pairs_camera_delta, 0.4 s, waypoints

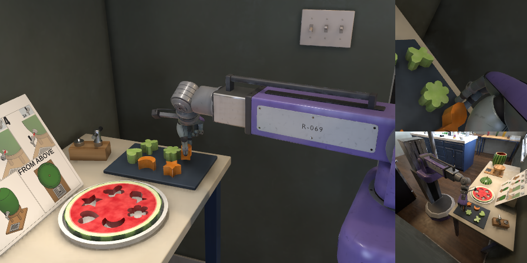R -35 46 1270, 3 91 42, 3 -42 91, 44, tips 15 16 122, 23 75 123, 6 75 123, -8 29 68, -17 31 59. Base. Camera 638, -2 -91 -42

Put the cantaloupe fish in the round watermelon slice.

position x=-33 y=-6 z=-61 rotation rx=-0.2 ry=-8.1 rz=-3.9 grip=-15 thumb thumb_x=+0 thumb_y=+9 thumb_z=-2 index index_x=-1 index_y=-4 index_z=+0 middle middle_x=+0 middle_y=-4 middle_z=-1 ring ring_x=+0 ring_y=+0 ring_z=-2 little little_x=+0 little_y=+1 little_z=+0 | base forward=+0 left=+0 turn_left=+0.0
